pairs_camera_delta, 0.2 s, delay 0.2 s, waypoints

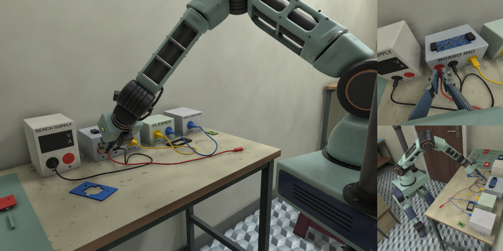R -254 67 807, -48 46 75, 76 -21 62, 11. Camera 340, -4 -96 -28

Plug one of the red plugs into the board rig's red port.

position x=-9 y=-6 z=+10 rotation rx=+1.0 ry=+0.3 rz=+1.0 grip=-11
